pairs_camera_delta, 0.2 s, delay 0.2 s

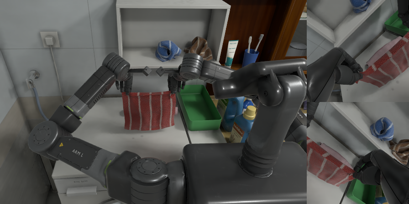R 82 -48 978, -5 73 68, -19 -68 71, 0, tips 16 46 124, 21 62 125, 5 47 125, -13 47 122, -28 49 109. L -105 -46 967, -2 73 68, -7 68 -73, 0, tips 12 -40 125, 19 -54 127, 3 -53 126, -12 -47 122, -28 -49 109. Base. Camera 786, 3 -82 -58

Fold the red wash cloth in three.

R: position x=+3 y=+19 z=-27 rotation rx=-1.5 ry=+0.1 rz=-0.4 thumb thumb_x=+2 thumb_y=+21 thumb_z=-10 index index_x=-1 index_y=-13 index_z=-4 middle middle_x=+0 middle_y=-5 middle_z=-3 ring ring_x=+0 ring_y=+0 ring_z=+0 little little_x=+0 little_y=+1 little_z=+0 | L: position x=+3 y=+19 z=-27 rotation rx=-1.4 ry=-0.2 rz=+0.3 thumb thumb_x=+6 thumb_y=-25 thumb_z=-11 index index_x=+0 index_y=+16 index_z=-6 middle middle_x=+2 middle_y=+7 middle_z=-4 ring ring_x=+0 ring_y=-1 ring_z=+0 little little_x=+0 little_y=+0 little_z=+0 | base forward=+0 left=+0 turn_left=+0.0
